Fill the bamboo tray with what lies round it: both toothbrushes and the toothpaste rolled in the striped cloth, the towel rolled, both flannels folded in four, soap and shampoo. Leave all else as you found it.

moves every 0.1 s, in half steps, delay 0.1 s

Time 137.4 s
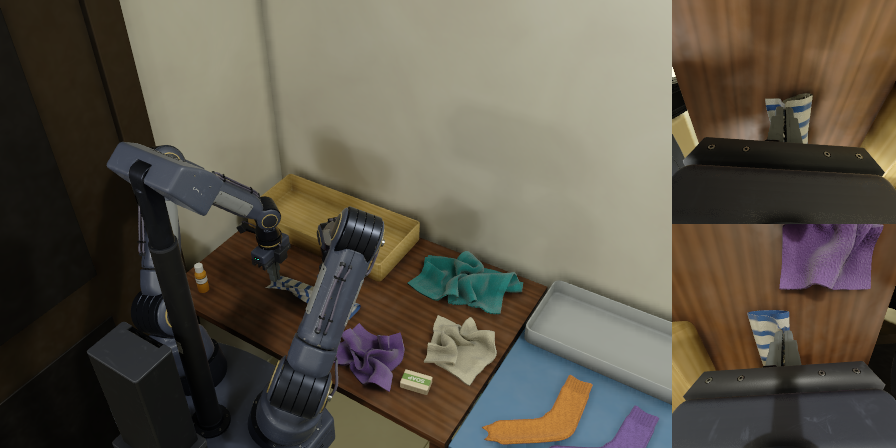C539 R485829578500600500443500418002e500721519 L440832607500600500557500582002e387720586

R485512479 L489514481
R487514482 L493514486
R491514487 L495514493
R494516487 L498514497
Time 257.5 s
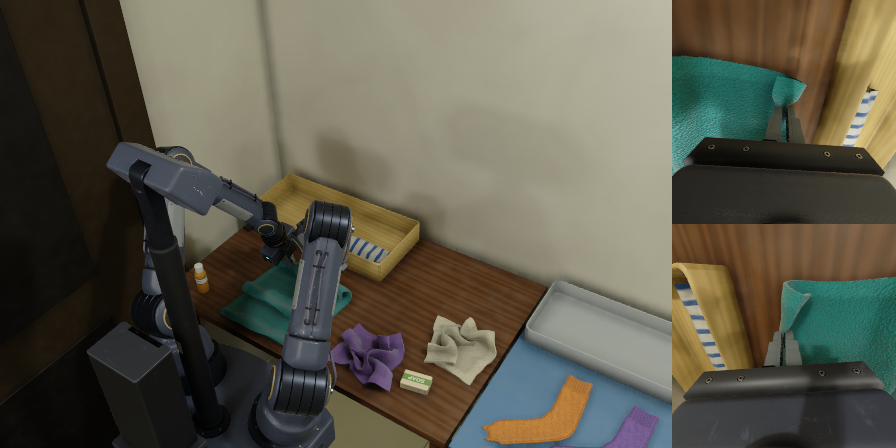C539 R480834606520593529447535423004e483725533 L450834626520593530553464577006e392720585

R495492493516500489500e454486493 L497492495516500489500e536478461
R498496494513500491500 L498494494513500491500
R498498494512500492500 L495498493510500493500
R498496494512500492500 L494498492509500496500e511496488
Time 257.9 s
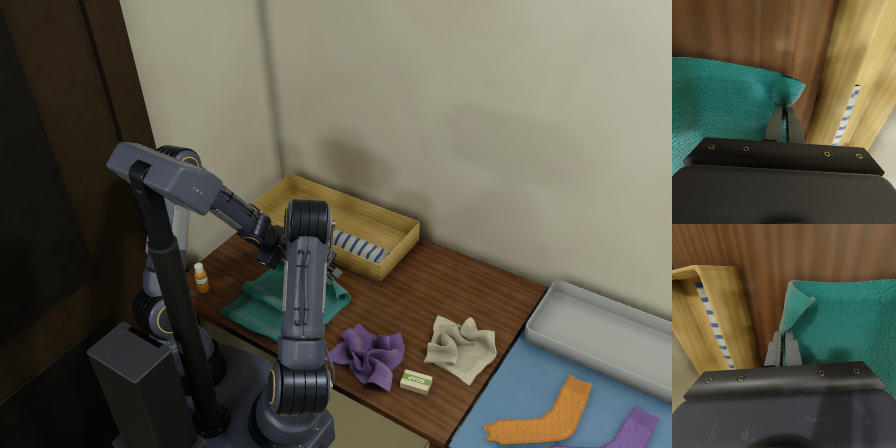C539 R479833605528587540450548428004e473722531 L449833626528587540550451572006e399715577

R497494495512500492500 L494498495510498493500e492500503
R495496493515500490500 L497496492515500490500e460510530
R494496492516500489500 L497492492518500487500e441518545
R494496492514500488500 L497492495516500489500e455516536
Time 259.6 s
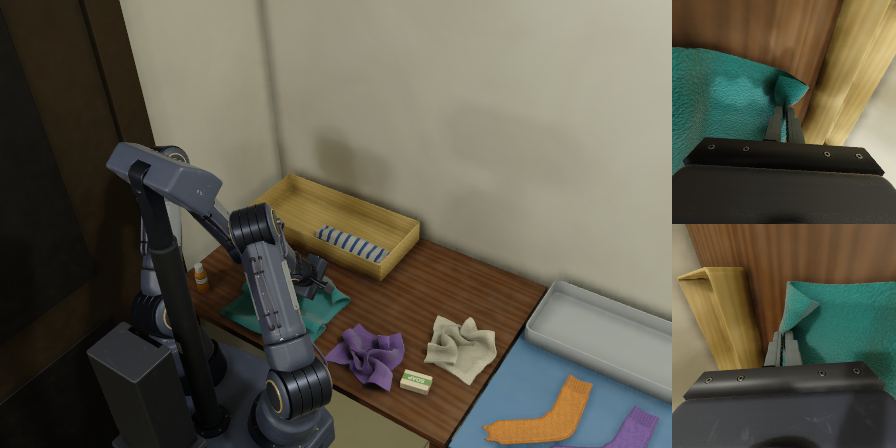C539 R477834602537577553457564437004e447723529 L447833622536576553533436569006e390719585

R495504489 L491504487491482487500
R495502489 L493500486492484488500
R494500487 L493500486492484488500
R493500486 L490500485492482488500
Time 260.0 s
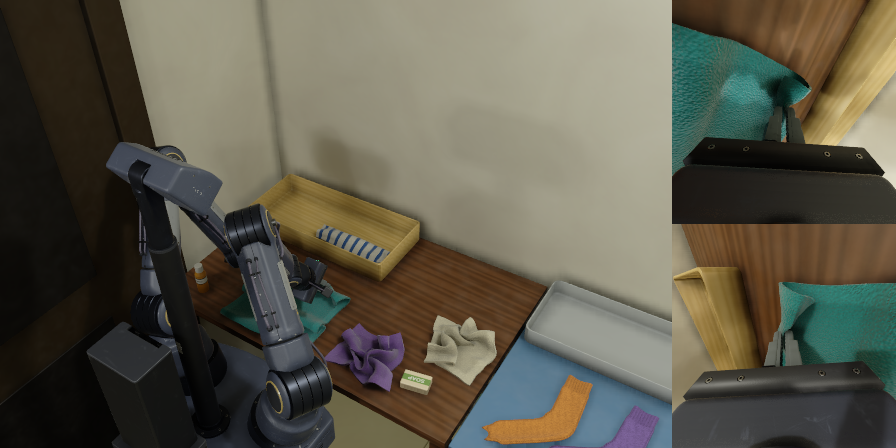C539 R476835600536577553457564437004e445723529 L446834620537576553518438576006e387721587

R491500484 L490502482493486490500
R491502484 L491502484495488493500
R493504486 L491504484497492495500
R494506487 L491506484498494497500
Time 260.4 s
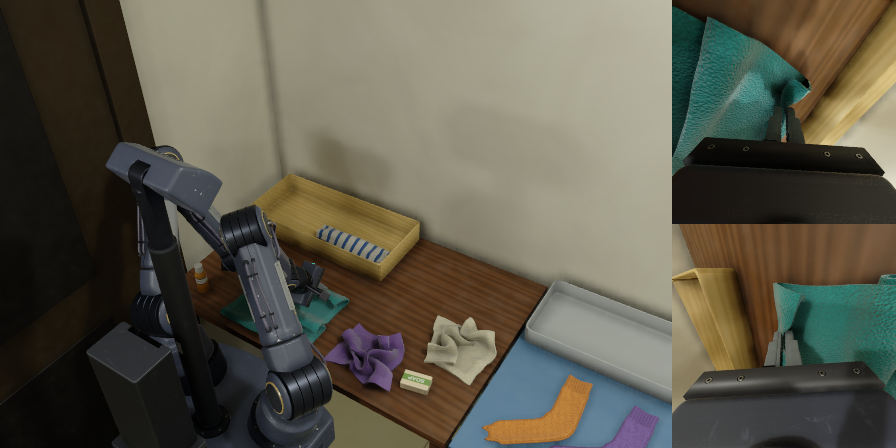C539 R474835597536577553457564437004e443723527 L444835617536577553507441580006e385721588

R491510487 L490510485498496497500
R491512487 L493512486
R493510490 L492510488
R497506492 L496506491500498500500
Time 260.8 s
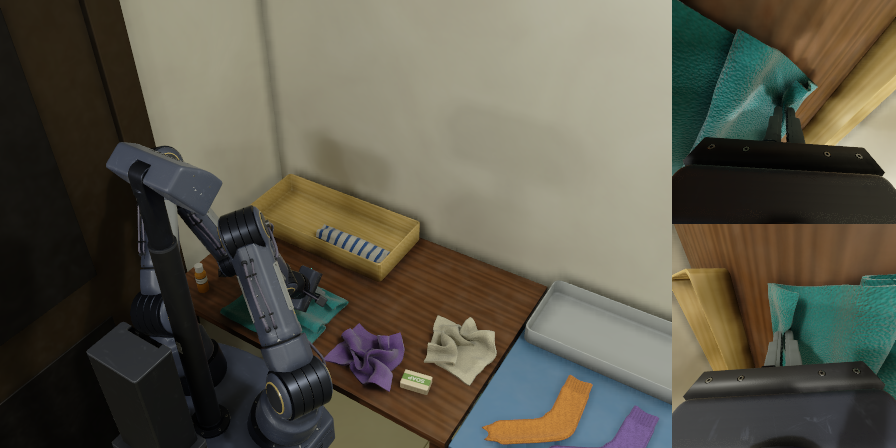C539 R473838595536577553457564437004e442724528 L442837614537577553504442581006e385723590

L498504494
hold
R501500497 L499498498
hold
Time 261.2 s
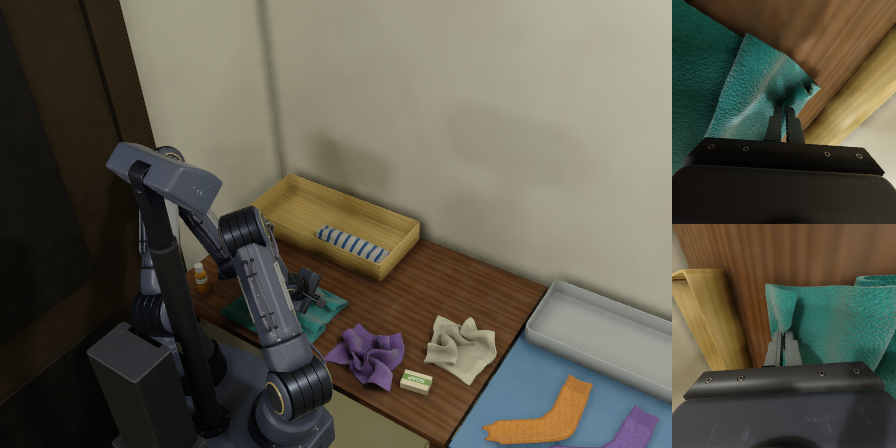C539 R472838595536577553457564437004e442724528 L441838614536577553503442581006e385724591

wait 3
R501498497500500500510 L501498497500500500509
R501496497500500500509
R501494497e493500497 L499496496
R502492496e494498495 L498492497
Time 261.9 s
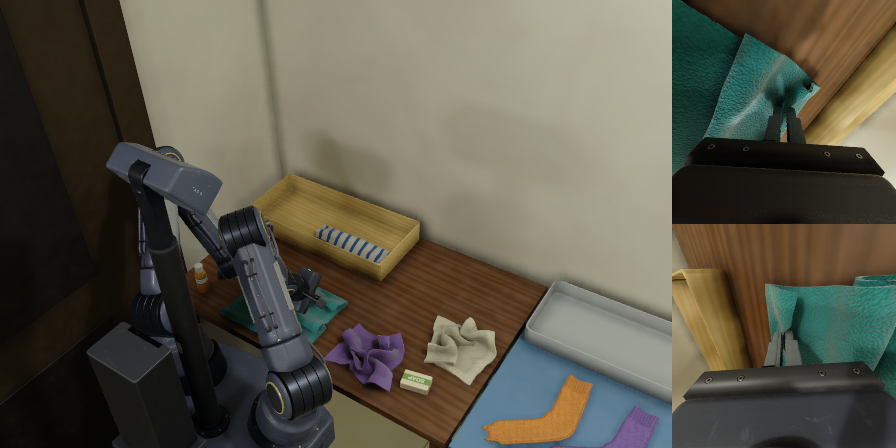C539 R472838595536577553457564436004e442724528 L441838614536577553503442581014e385724591

R500490493498502501500 L497488495497502502500
R499486491496502505500 L495486493495504506500
R495480489491500508500 L493480490494506512500
R495476486487500509500e556468483 L493476486491508516500
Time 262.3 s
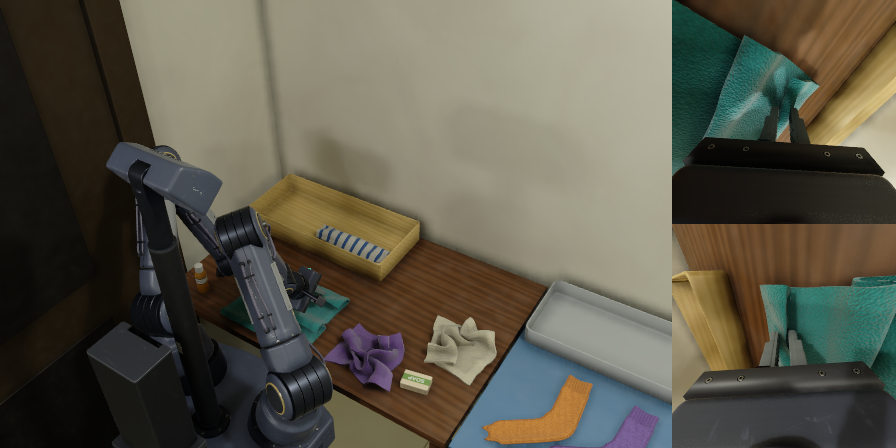C539 R472837594536578551456563436013e441723526 L440836613535578551505444583015e384721588

R493478483484500511500e583468486 L493476486488510518500
R491478484484500511523 L491478487487510516521
R495480486484500511500 L492480488486510515500
R496484488485498510500 L493482490487508514500
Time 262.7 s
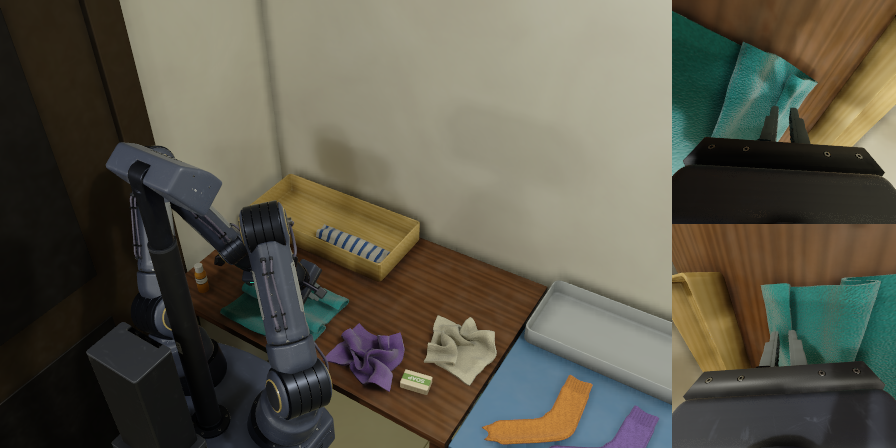C539 R471832591530585543451552430013e456716523 L439832611529586543517452586015e384713576

R498484487484498511500 L494484495489510515500
R500484486482500513500 L492486496487510516500
R501482487480500514500 L491486494484512519500
R501482487479500515500 L489484491479514519500
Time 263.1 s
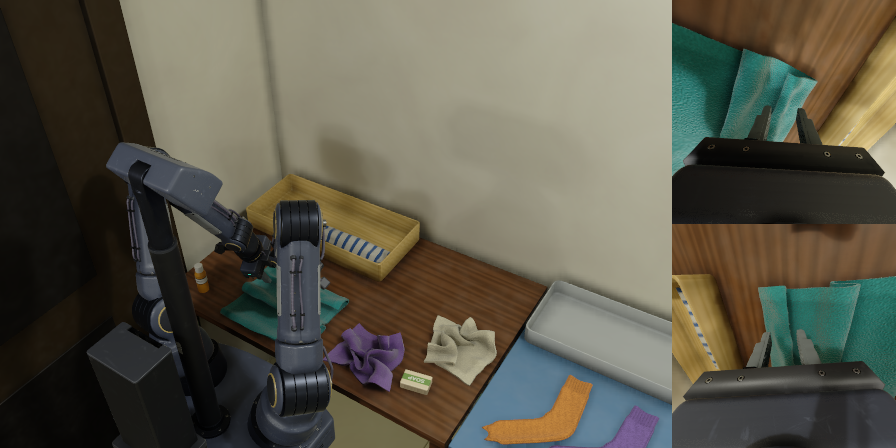C539 R470829589522592532448539424036e472715522 L437828610522592533527462588036e383711571

R501482484477500516500 L487484492478516520500
R503484483477500516500 L487484492479516519500
R504486481479500515500 L487486492480514516500
R502486479481500515500 L485488493481514515500
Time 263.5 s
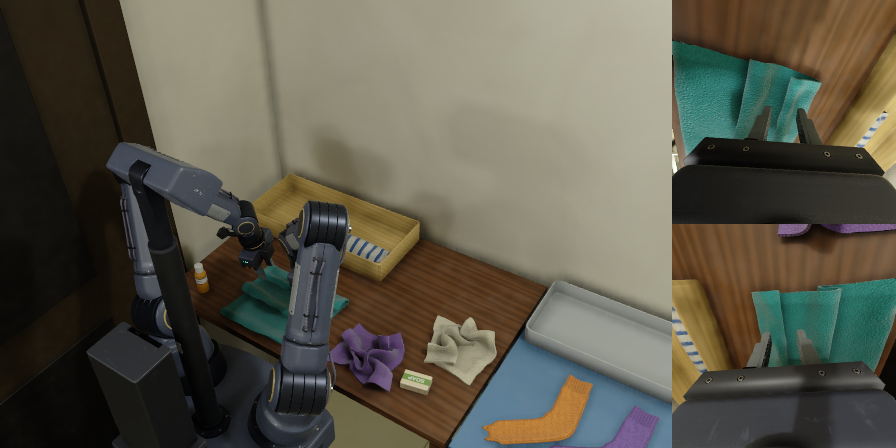C539 R471825586512598517444521420036e484716521 L435825609512598518540479589036e378712574

R501488480485500513500 L484490491483512514500
R501492480487500509500 L483492490488510511500
R497496475492500506500 L482496488490508507500
R492502467495500503500 L477500482495508503500
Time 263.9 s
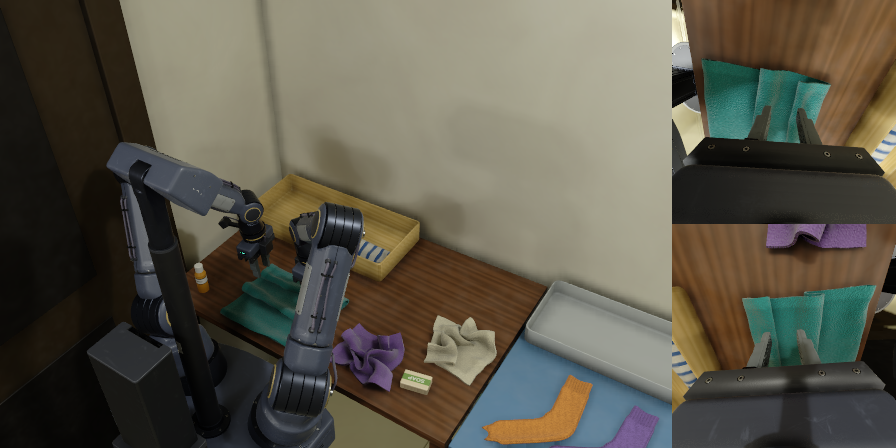C539 R471823582503600505443506418036e490718520 L432823608503600505549494587036e377714576

R486506456497500502500 L469506473497506502500
R478514444497500502500 L461514461498506501500
R472520434 L454520451498506501500
R466524426498500501500 L450524445499506503500
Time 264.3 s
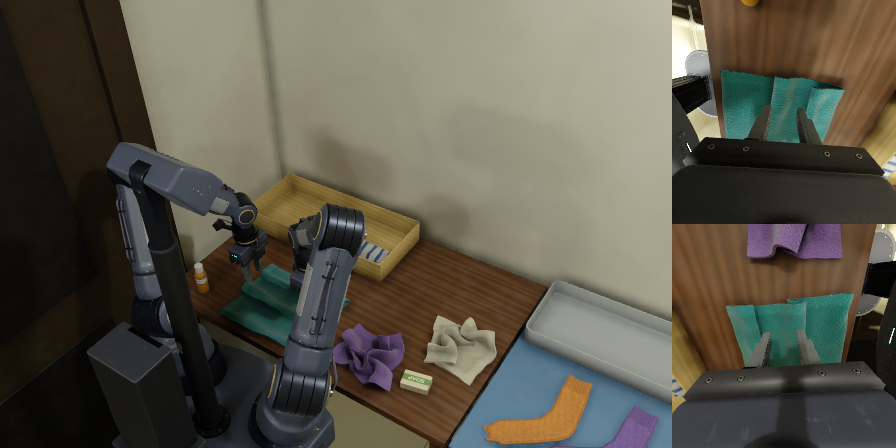C539 R468825574501600502443502418036e491716517 L426825603502600501553498585036e374713574

R466524426498500501500 L450524445499504503500
R468524430 L452524448498502501500
R472522439498500501500 L458520454498502501500
R479516456 L471514464498502501500
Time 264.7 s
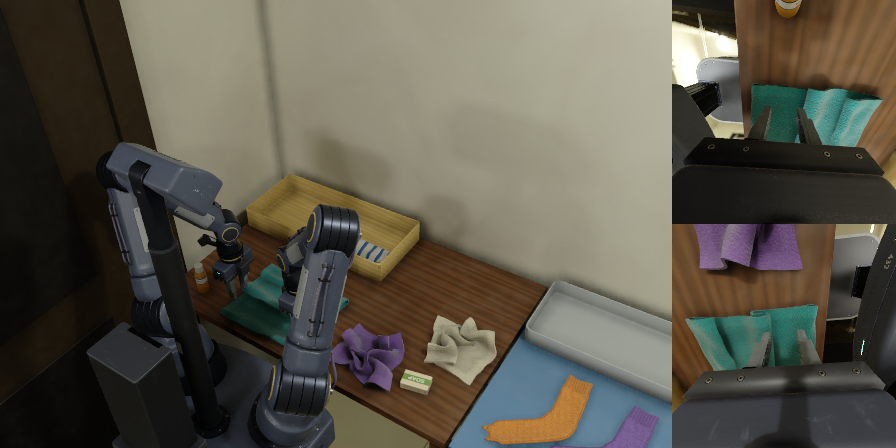C539 R462830559500600501443501418036e488713513 L416830592501600501556499583036e371711569

R487510470 L480510475
R493504486 L491504487
hold
hold
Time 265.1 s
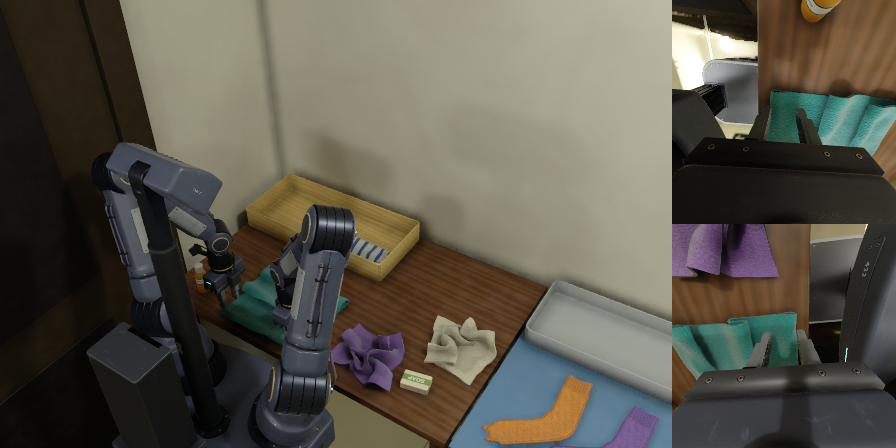C539 R458832553500600500443500418036e486712513 L411833587500600500557500582036e369710568

L499500498
R501500497
R499506496503500498500 L498506497503500498500
R498514494507500495500 L495514493508500494500
R499524491512500492500 L493524493512500492500
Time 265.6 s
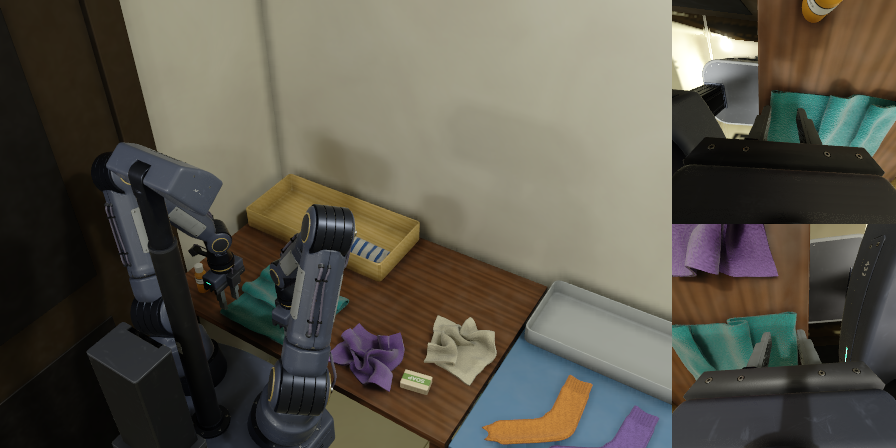C539 R458833553500600501443501418036e485712513 L411833587501600501557499582036e369711568

R499528491513500491500 L492528491514502493500
R499526491512500489500 L494524492514502493500
R498516494510500493500 L497516492510500493500
R498508494 L498508494
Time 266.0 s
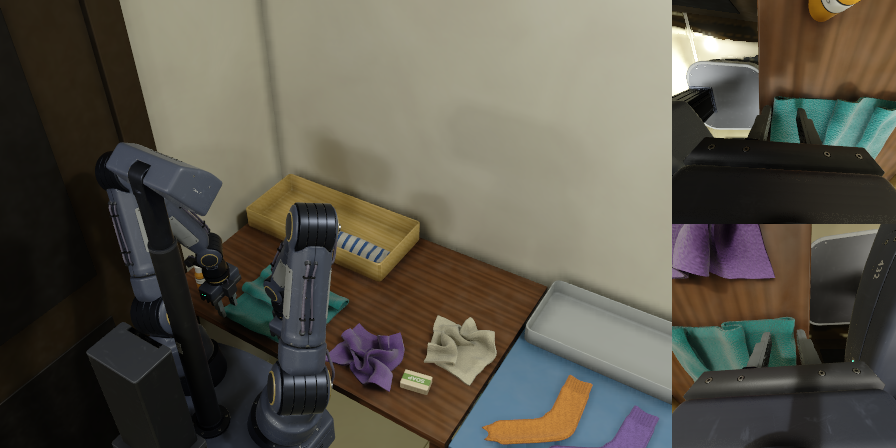C539 R458838551507599509443511418036e477712515 L409839585506599510557489581036e372711569

hold
hold
hold
hold
R502500499 L501500497
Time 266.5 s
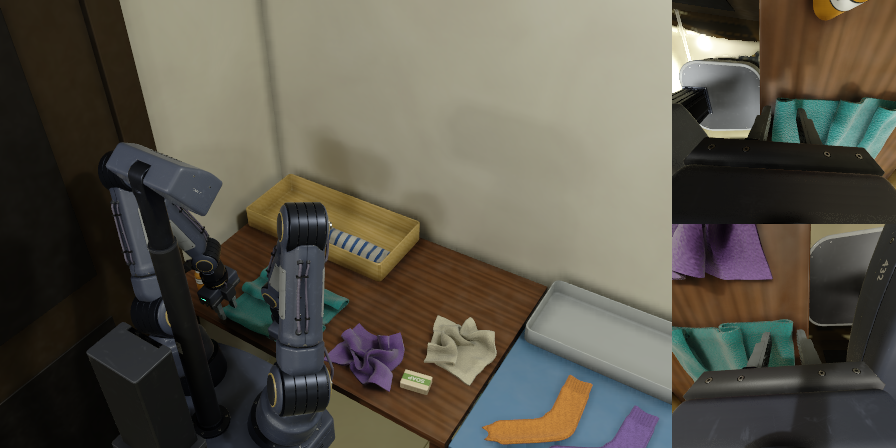C539 R458840551508599511444514419036e474712515 L409840585508599511556486581036e373711569

R502502499 L501502497
R499504498
R499502498 L499502498
R499502498500500500491 L499502498500500500491
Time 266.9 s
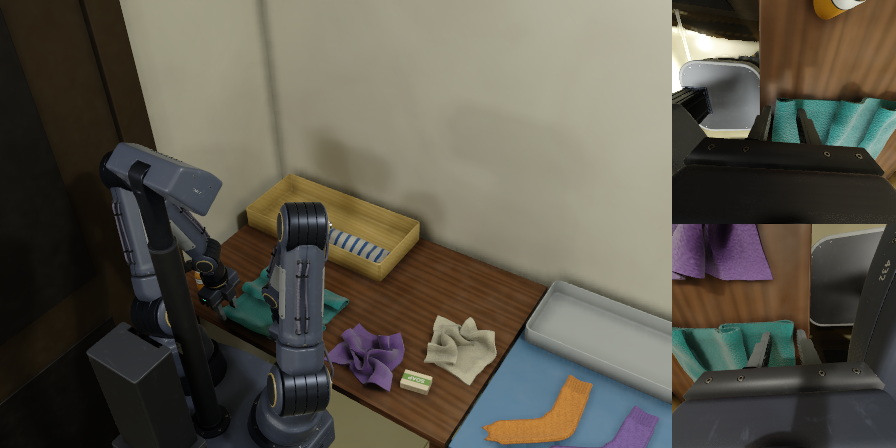C539 R458840551508599511444514419036e473712516 L409840585507599511556486581036e373711570

hold
hold
R501500497
hold
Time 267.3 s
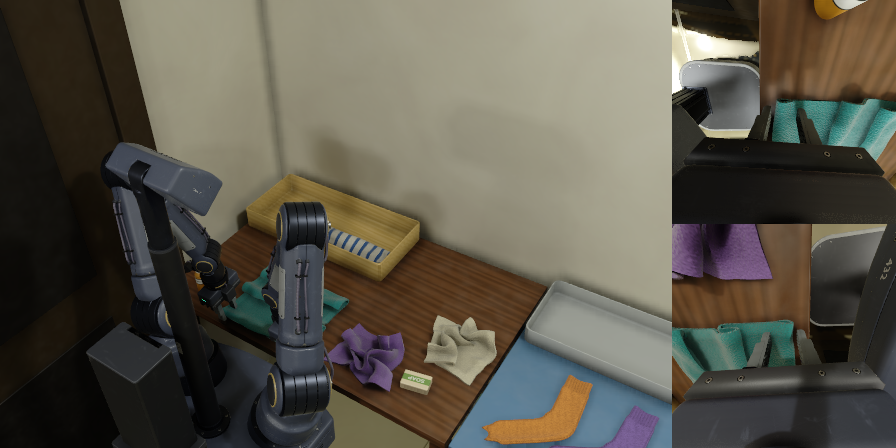C539 R458840551508599511443514419036e473712516 L409841585507599511556487581034e374711571

hold
R501500497500500500491 L502500499502500499491
L502502499
R499502498 L499502498500500500500
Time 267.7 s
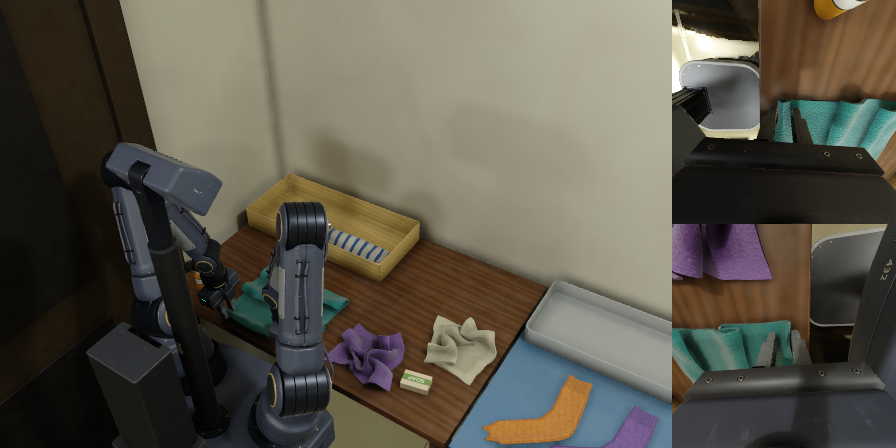C539 R458841551508599511444513419018e473712517 L409841585508599512556486581018e374711571

R500504500 L499502498
hold
R501502497 L502502499
hold
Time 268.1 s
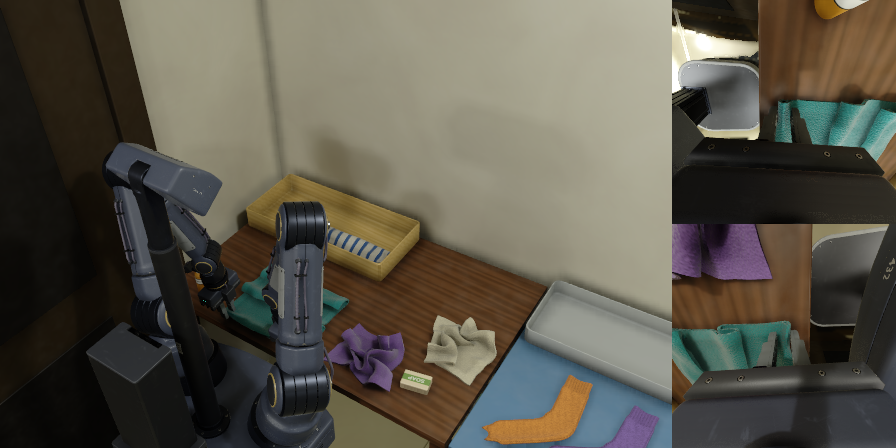C539 R458841551508599511443513419018e473712517 L409841585508599511556486581018e374711571

hold
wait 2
R502502499
L499502498
hold
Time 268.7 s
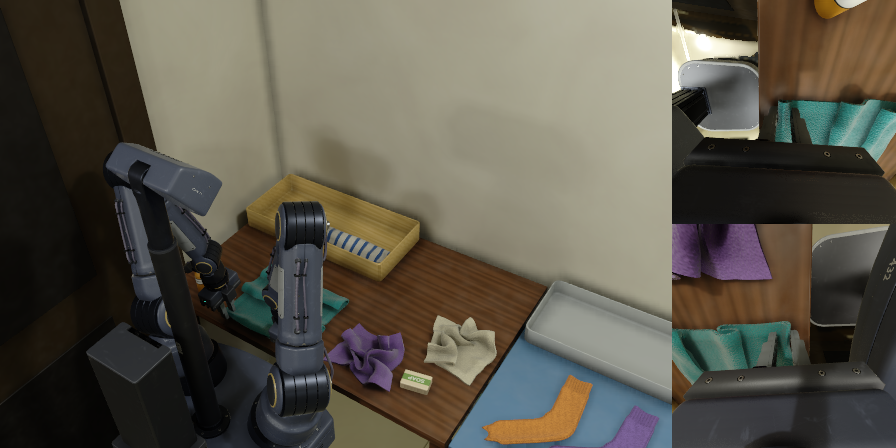C539 R458842551508599511444514419018e472712517 L409841585508599512556486581018e375711572

L501500497
R501502497500500500491 L501500497500500500491
hold
hold
hold
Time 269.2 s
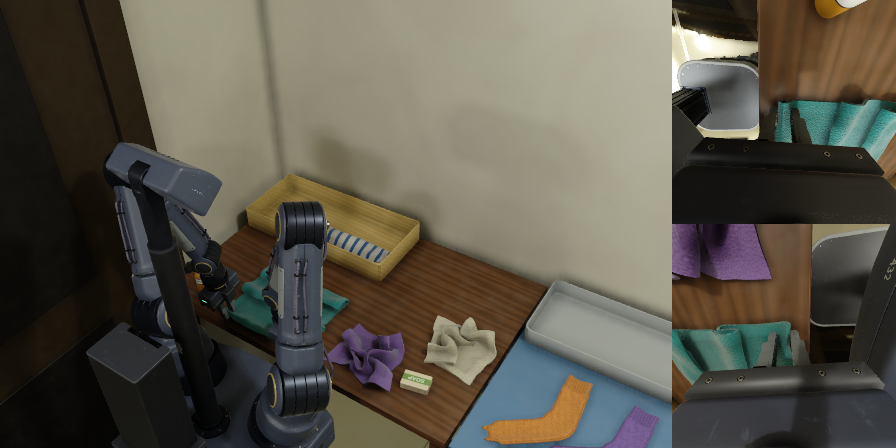C539 R458842551508599511444514419015e472712517 L409842585508599512556486581018e375712572

R500502500500500500495 L500502500500500500495
R500502500500500500495 L500502500500500500495
L500500500
hold
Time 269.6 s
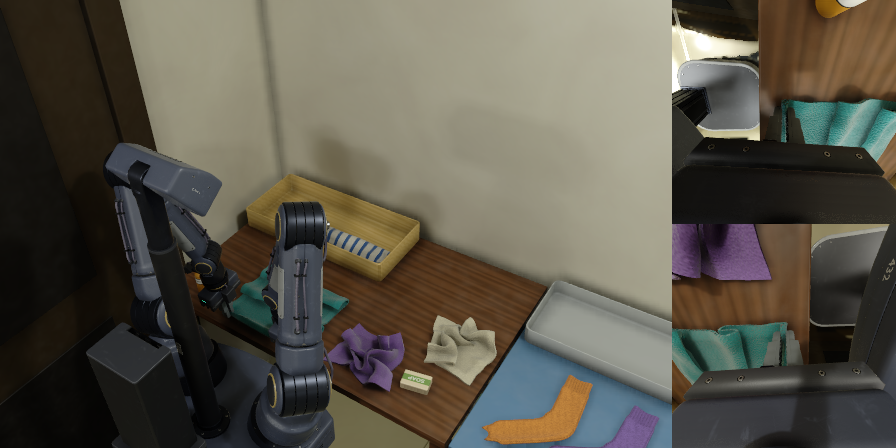C539 R458841551508599511444514419006e473712517 L409841585508599512556486581006e375711572

R500502500
L500502500500500500490
hold
R500502500
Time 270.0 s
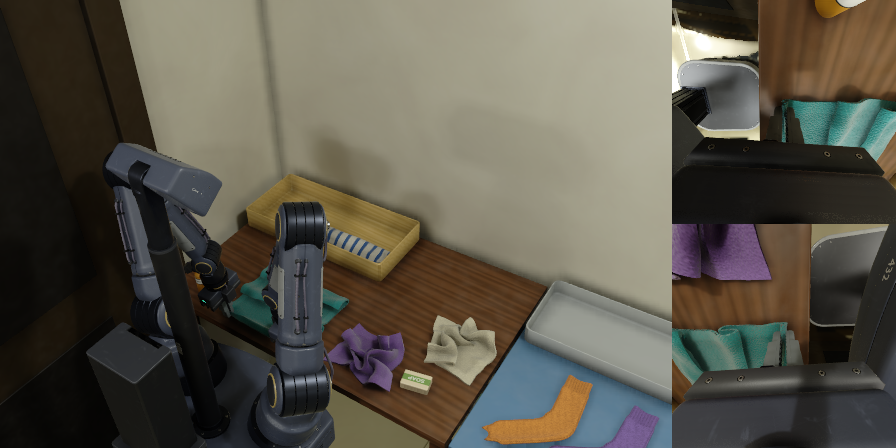C539 R458841551508599511444514419006e473712517 L409841585508599512556486581005e375711571

L499500498
hold
R500502500500500500490
hold
hold
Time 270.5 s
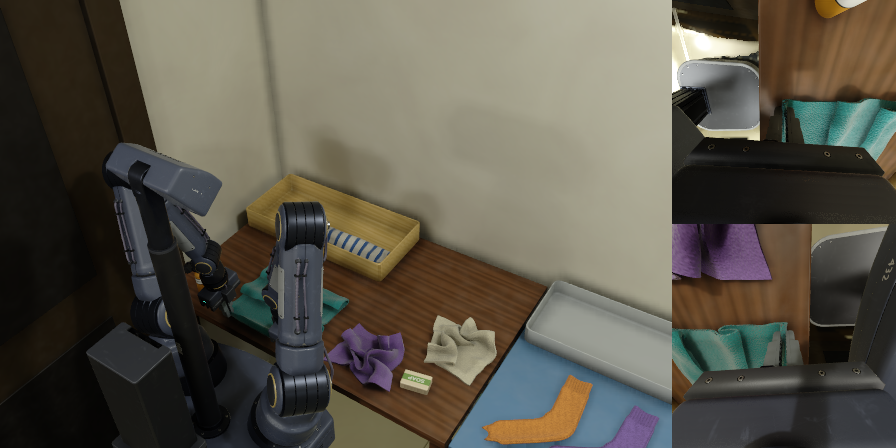C539 R458841551508599511444514419006e473712517 L409841585508599512556486581005e374711571

hold
hold
R500502500
hold
hold
R499502498
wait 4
R500500500 L500500500
R500494500498500501500 L498494501499500503500
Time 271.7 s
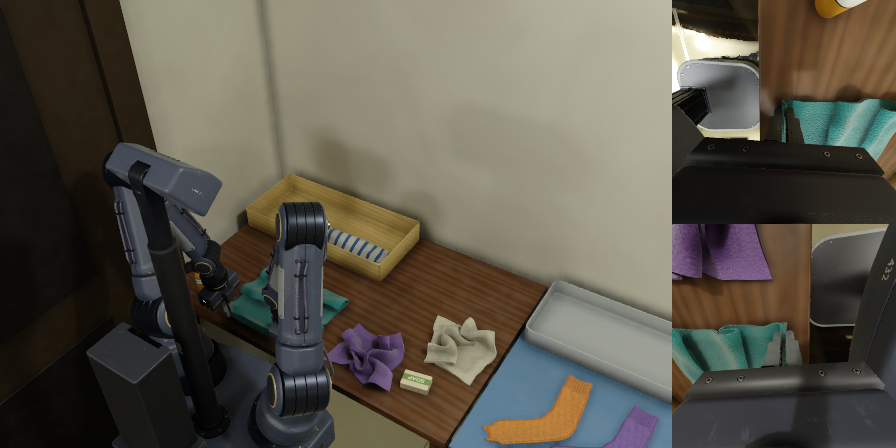C539 R458841551508599511444514419005e473712517 L409841585508599512556486581005e374711571

R500484500495500503500 L498484501496500505500
R500470500492500506500 L501468502492500506500
R502456499490500507500 L503454501490500507500
R502442499490500507500 L502442499488500508500
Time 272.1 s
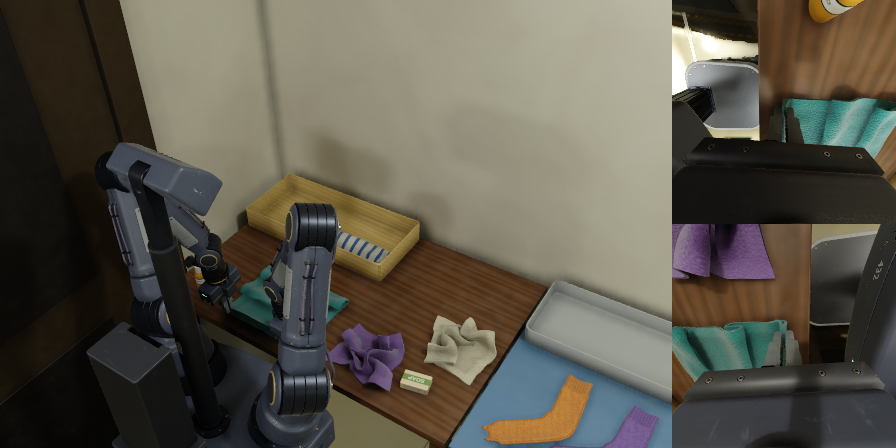C539 R458837552505600507443509418005e478712515 L409837586505600508557491582004e371711569

R502438499490500507500 L501436497488500508500
R501438502492500506500 L503436498490500507500
R501438502493500505500 L503438501493500505500
R502436503 L505436504
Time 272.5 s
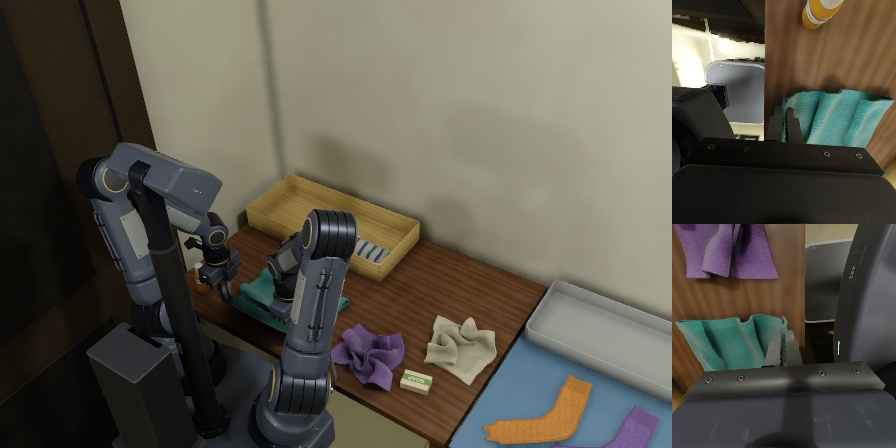C539 R458824552501600501443501418005e487710506 L410824586500600501557499582004e364708559

R506434505 L506432505
R510432510 L510432510
R511432516 L510432515
R513442518 L513442518
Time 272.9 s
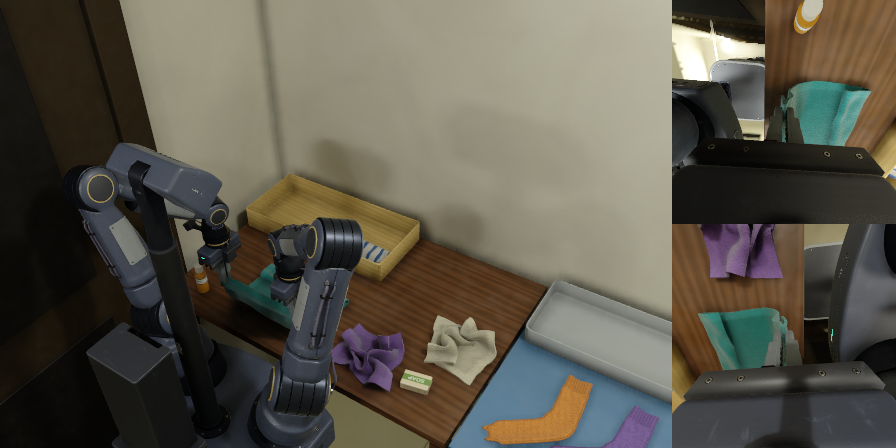C539 R460810554500600500443500418005e490708497 L411810588500600500557500582004e360707550

R516454520 L515454521
R519470524 L520470525
R523482530 L522480531
R525490536502500499500 L525488536
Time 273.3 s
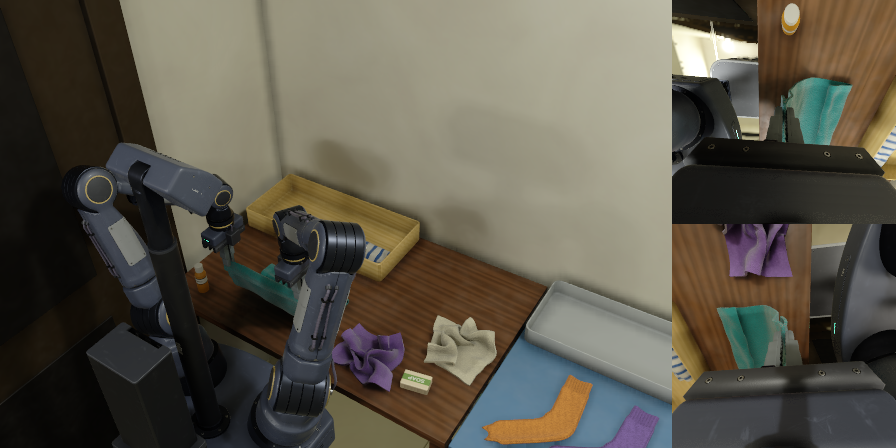C539 R463801559500600500443500418005e491707494 L415801593500600500557500582004e359707549

R530490543 L530492543502500499500
R535490547502500499500 L535492547
R537492550503500498500 L537494550503498498500
R536494553 L536494553
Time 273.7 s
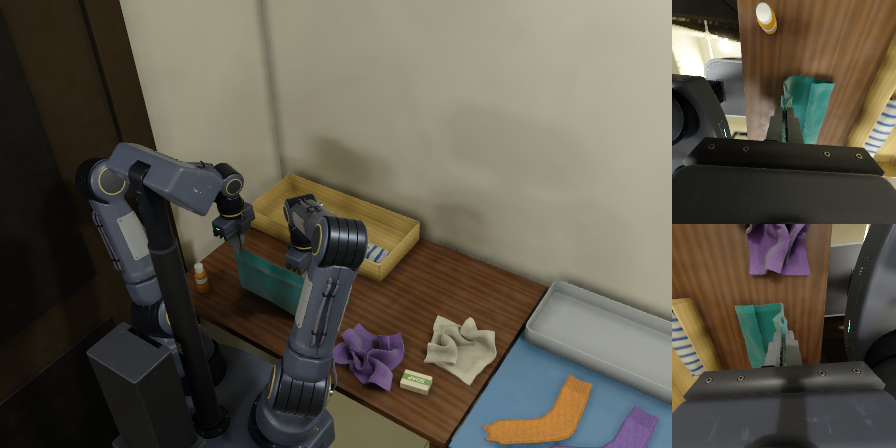C539 R470799569501600501443501418005e492709499 L422799602500600501557499582004e364708557

R535498551503500498500 L535496551503500498500
R538502551503500498500 L535500551505502497500
R538504551505500497500 L538506551505500497500
R538508551507500495500 L538510551505500497500
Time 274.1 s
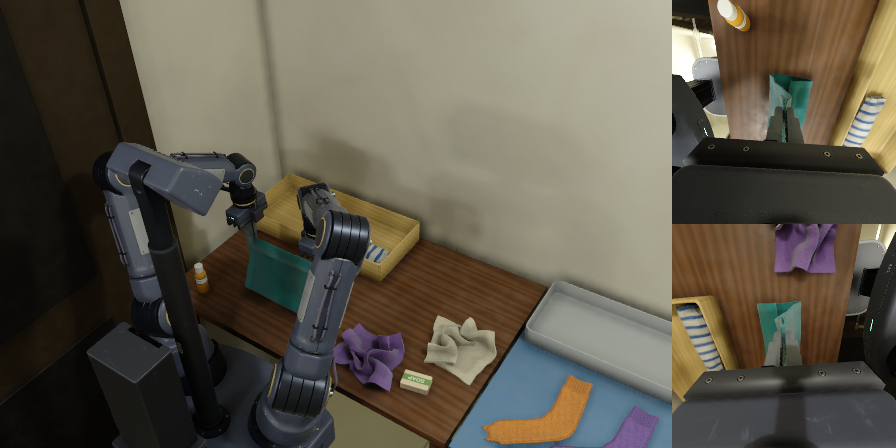C539 R478799580502600503443504418005e493712506 L429799614502600503557496582004e370710566

R538514554507500495500 L539512553507500495500
R539518556507500495500 L539516556508500494500
R540520555508500494500 L539520556508500494500
R536520548508500494500 L535520551507500495500
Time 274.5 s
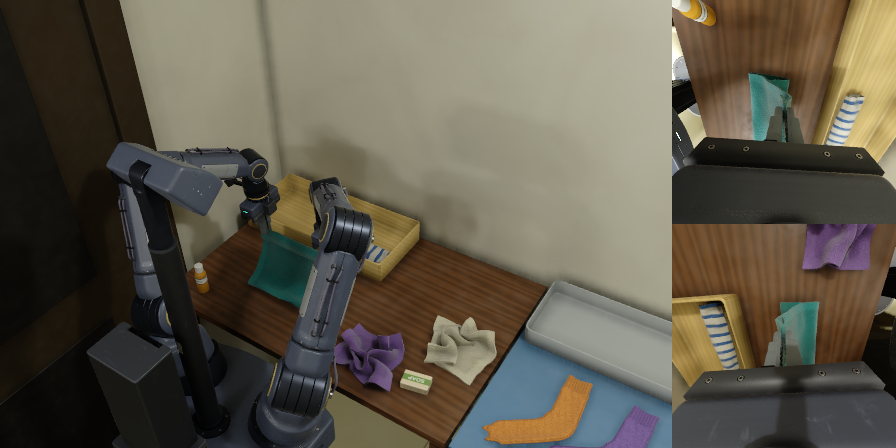C539 R486803592505600507444509418005e494716514 L437803625505600507556491582004e377713575

R535520547508500494500 L535520547508500494500
R532522543508500494500 L531522542509500496500
R530526543509500496500 L531526542509500496500
R530530543509500496500 L531530542508500494500
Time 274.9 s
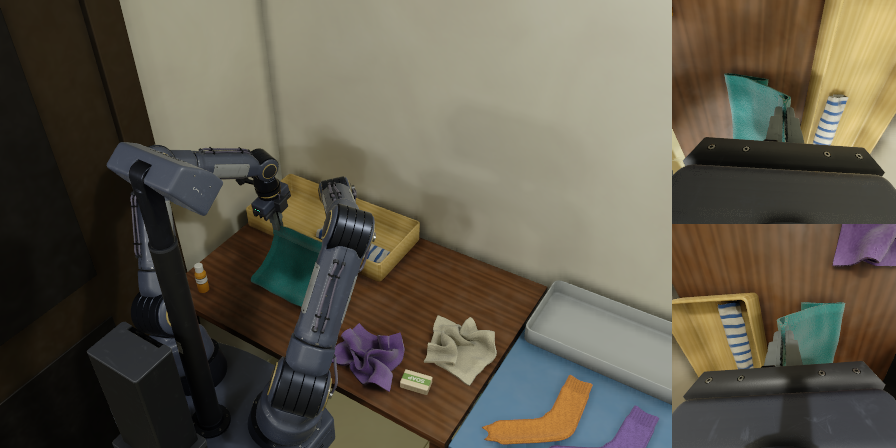C539 R493807602509599512444515418004e495720521 L444808635508599512556486581004e383717583

R530532543508500494500 L530534543508500494500
R528532537508500494500 L526532538508500494500
R523528530508500494500 L523528530508500494500
R518522522 L518520522507500495500
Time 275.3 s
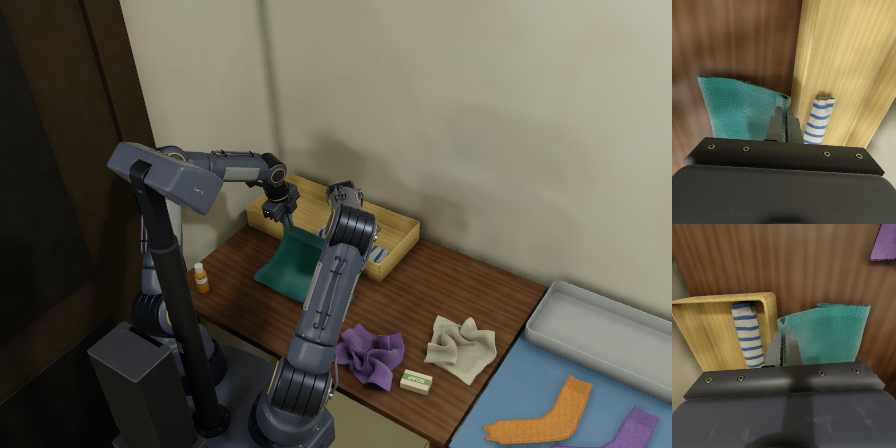C539 R499814611512598517445521419004e496725528 L450815644511598517556480581004e388722589

R510514515505500497500 L510512515505500497500
R505506507 L505506507
hold
hold
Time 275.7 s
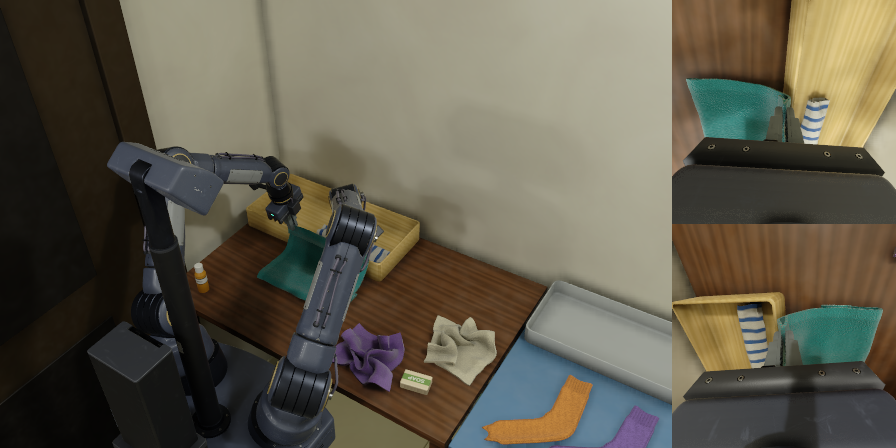C539 R501817614514597520445524420004e497728530 L452817647513597520555476580004e390725591

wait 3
R498488494 L497488492
R495476489498500501500 L494474487500500500500
R489456481 L489456481498500501500
R486444473497500502500 L486444476497500502500
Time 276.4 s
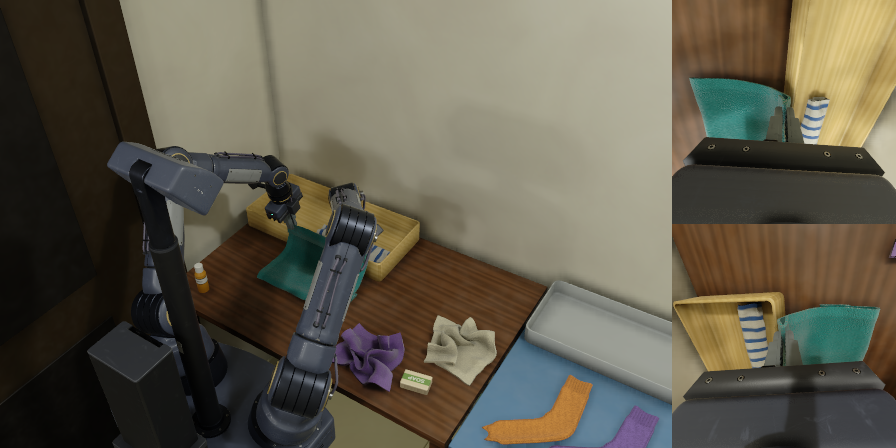C539 R500815613513597519445524420004e496727529 L452815646513597520555477580004e389723590

R483432468495502503500 L483432468495500503500
R482430466495502503500 L480428465495500503500
R482430466495500503500 L480428465495500503500
R479434466495500503500 L479434466495500503500
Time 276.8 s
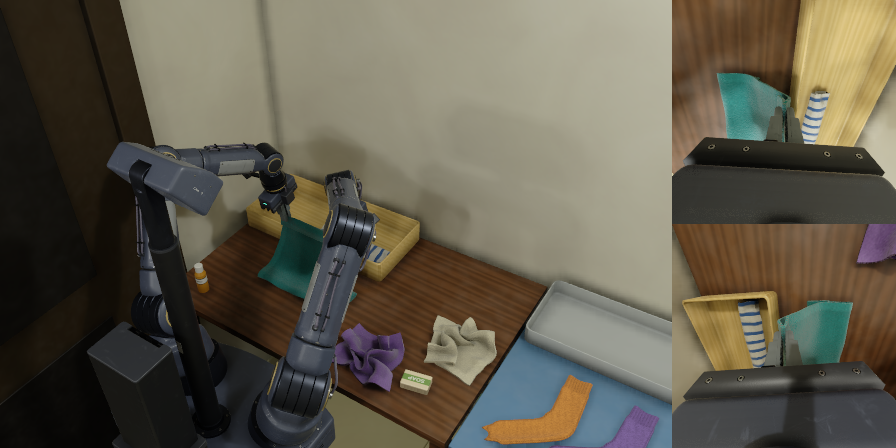C539 R497802607512598517444520420004e495721523 L448803641511598517556480581004e385718584

R479440466495500503500 L479440466495500503500
R477444463495500503500 L475444464495500503500
R473444458495500503500 L474444459495500503500
R470444457495500503500 L472444456495500503500
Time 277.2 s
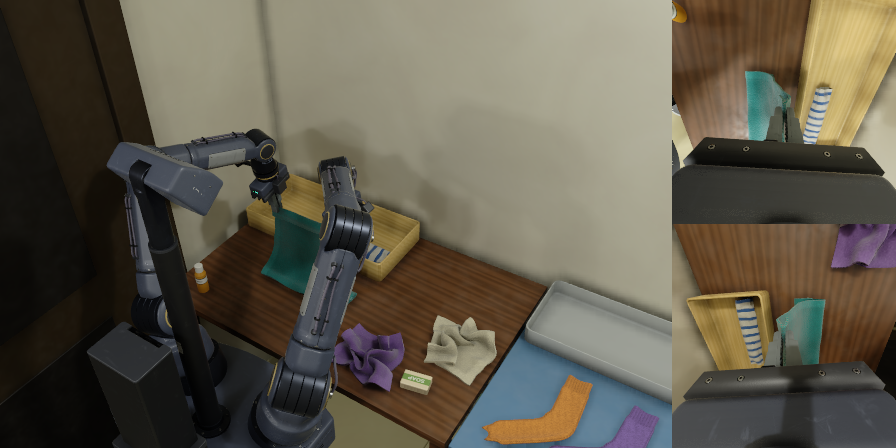C539 R493790600509599513444516419004e494716516 L444790634509599513556484581004e380714577

R472448459495500503500 L472448459495500503500
R477456463495500503500 L474454462495500503500
R482466471495500503500 L481466472
R488478479 L488478479497500502500
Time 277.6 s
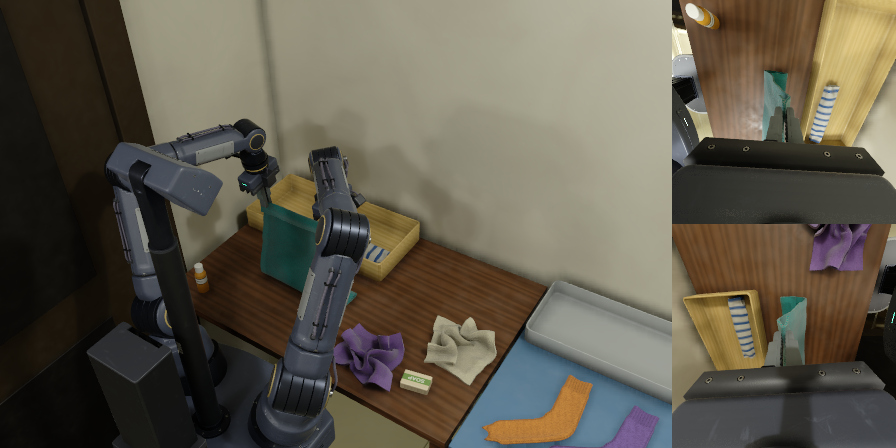C539 R487779592507599510444512418004e493713509 L438779626507599510556488582004e374711570

R492488488 L495490489
L498494494
hold
R501500497498500501500
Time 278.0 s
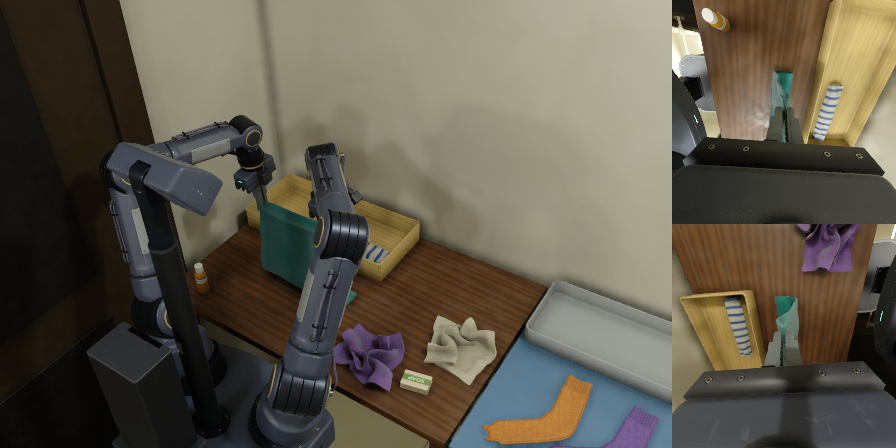C539 R485776590506599509443511418004e492712507 L437777623506599509556489582004e373710568

hold
hold
hold
hold
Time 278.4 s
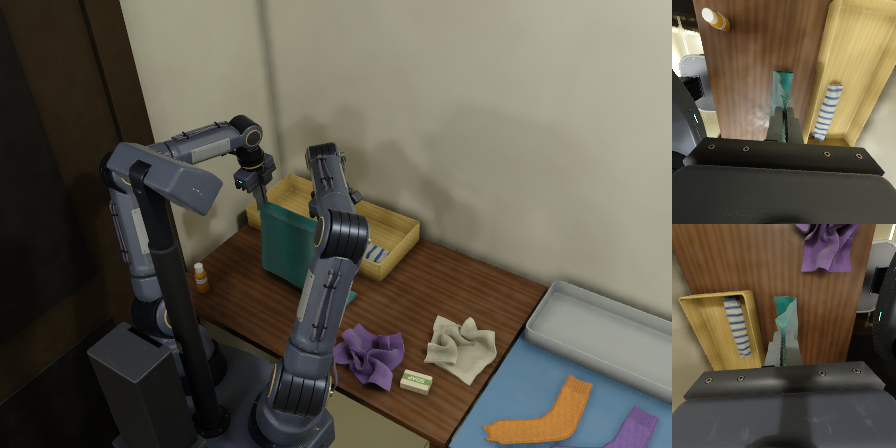C539 R485776590506599508443510418004e492712507 L437776623506599509556489582004e373710568

hold
hold
hold
hold
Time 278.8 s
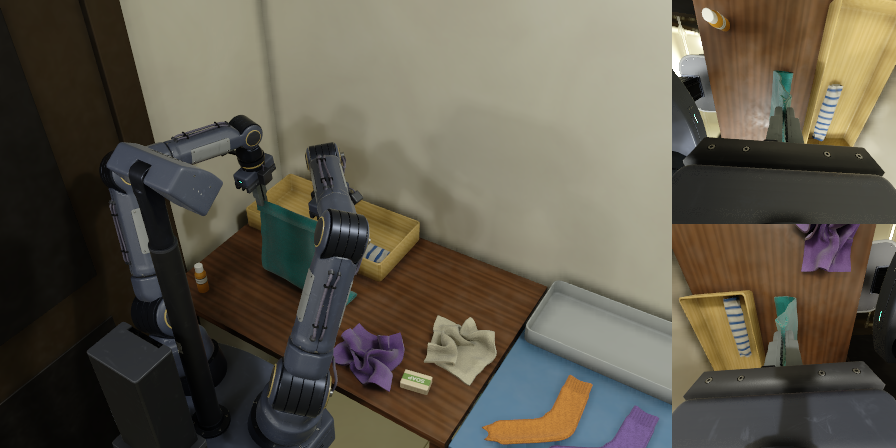C539 R485776590506599508443510418004e492712507 L437776623506599509556489582004e373710568

hold
hold
hold
hold
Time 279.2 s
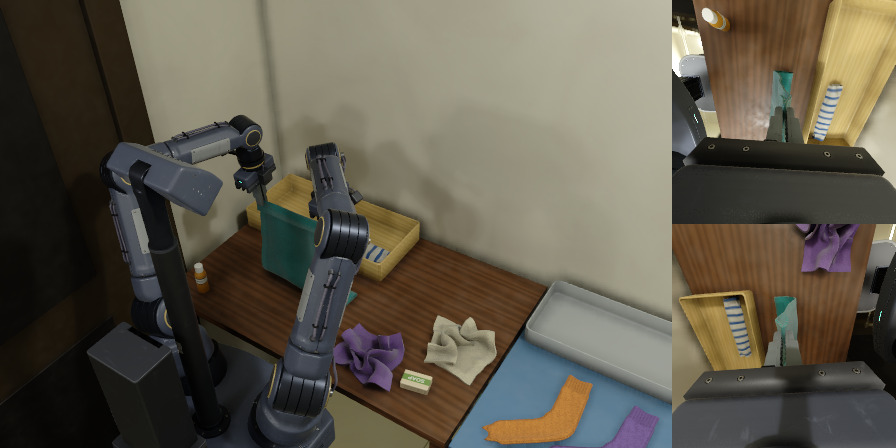C539 R485777590506599508443510418004e492712507 L437776623506599509556489582004e373710568

hold
hold
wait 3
R498492494 L497494495
R496486491 L494488492
